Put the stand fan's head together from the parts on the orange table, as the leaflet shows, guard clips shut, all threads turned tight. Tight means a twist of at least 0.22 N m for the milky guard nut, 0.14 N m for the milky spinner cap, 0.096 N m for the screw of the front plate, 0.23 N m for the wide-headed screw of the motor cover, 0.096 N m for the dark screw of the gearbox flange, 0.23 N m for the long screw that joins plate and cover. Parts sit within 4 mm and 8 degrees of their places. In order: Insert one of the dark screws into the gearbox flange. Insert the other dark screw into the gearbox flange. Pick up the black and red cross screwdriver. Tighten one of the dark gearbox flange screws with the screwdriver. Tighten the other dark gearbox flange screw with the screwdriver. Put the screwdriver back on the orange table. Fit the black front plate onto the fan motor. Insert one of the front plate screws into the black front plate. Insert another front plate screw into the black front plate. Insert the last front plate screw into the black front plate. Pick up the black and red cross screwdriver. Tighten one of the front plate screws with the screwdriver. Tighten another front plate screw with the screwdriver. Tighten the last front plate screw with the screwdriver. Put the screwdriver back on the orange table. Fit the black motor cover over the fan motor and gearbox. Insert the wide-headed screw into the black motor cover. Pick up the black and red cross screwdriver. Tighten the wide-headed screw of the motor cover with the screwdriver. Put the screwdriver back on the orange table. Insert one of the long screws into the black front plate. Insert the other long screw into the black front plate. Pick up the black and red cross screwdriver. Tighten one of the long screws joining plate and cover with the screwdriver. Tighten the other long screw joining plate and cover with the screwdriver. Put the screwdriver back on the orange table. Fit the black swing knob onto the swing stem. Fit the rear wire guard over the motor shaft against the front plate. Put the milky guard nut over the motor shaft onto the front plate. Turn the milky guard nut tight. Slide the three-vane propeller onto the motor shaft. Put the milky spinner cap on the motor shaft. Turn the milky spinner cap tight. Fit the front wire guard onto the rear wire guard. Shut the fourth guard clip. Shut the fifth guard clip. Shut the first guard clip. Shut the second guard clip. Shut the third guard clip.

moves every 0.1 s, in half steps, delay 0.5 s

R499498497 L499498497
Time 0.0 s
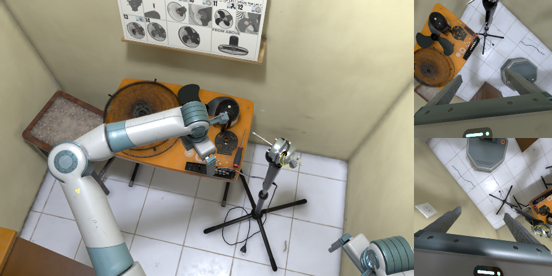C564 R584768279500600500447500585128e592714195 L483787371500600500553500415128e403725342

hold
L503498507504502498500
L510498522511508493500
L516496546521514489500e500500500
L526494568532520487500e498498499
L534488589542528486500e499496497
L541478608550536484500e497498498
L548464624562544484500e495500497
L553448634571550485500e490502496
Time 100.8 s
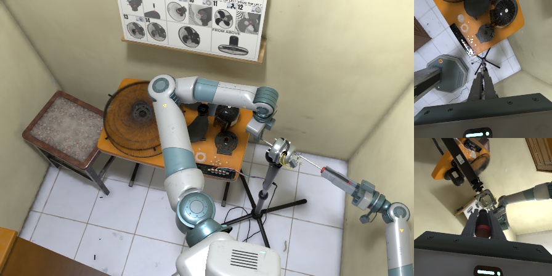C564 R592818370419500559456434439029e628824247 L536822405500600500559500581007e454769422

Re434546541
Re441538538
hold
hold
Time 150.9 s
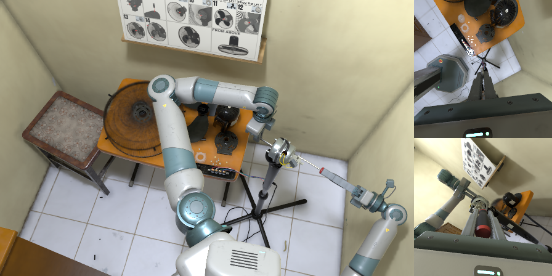C564 R591820371419500559515597521029e599845264 L536822405500600500559500581007e454770422

R492498502382502584500
R492498502380500586500
R492498502380500586500e513494494
R492498502380500586500
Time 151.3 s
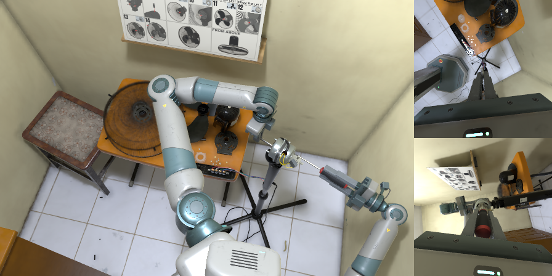C564 R591820371419500559470586459029e601844262 L536822405500600500559500581007e454770422

R492498502380500586500
R492498502380500586500
R492498502380500586500e517490492
R492498502388500581500
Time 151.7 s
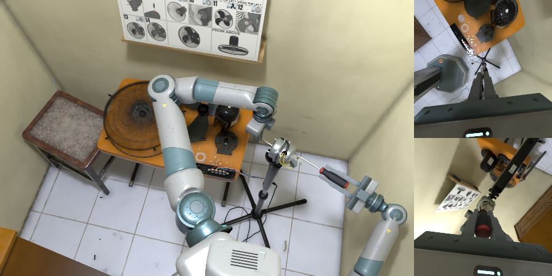C564 R591820371419500559443525422029e604843260 L536822405500600500559500581007e454769422

R492498502418502560500
R492496502450500535500
hold
R492496502492500505500
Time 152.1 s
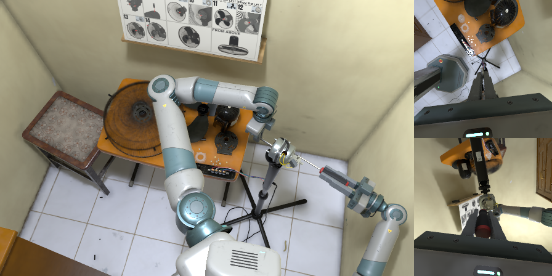C564 R591820371419500559453440435029e607842258 L536822405500600500559500581007e454770422

hold
R492498502
R494498501
R505498492
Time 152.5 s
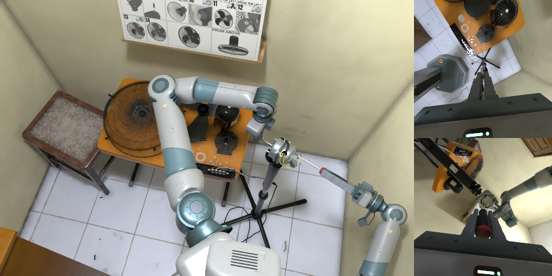C564 R591820371419500559467417456029e609841257 L536822405500600500559500581007e454770422

R518498483505500496500
R522498480535500475500
R518496483570500449500e492504505
R508496491597500431500e482508514
R502496497611500421500e477508518
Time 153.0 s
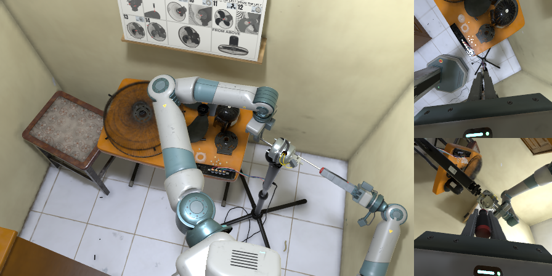C564 R591820371419500559468416456029e609841257 L536822405500600500559500581007e454770422

R499498497614500416500
R499498497617500415500
R499498497617500415500
R499498497617500415500e481506519
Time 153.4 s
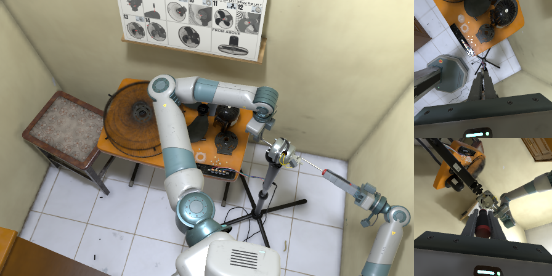C564 R594820369419500559456433440029e608842256 L536822405500600500559500581007e454770422

R499496497617500415500
R499496497617500415500
R499496497617500415500
R499496497617500415500e484502518
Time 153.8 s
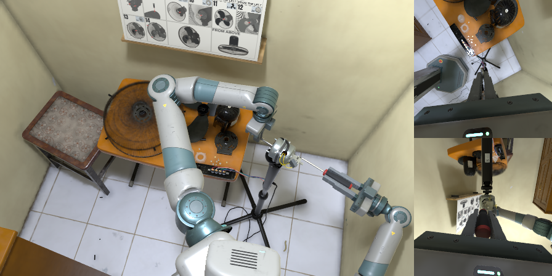C564 R594820369419500559441503419029e606843258 L536822405500600500559500581007e454770422

R499496497617500415500
R499496497617500415500
R498498496617498415500
R498498496617498415500e488500516
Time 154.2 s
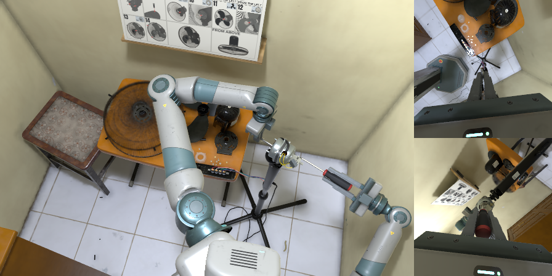C564 R594820369419500559460573445029e603844260 L536822405500600500559500581007e454770422

R498498496617498415500
R499498497618500416500
R499498497618500416500
R499498497617500415500e490500513
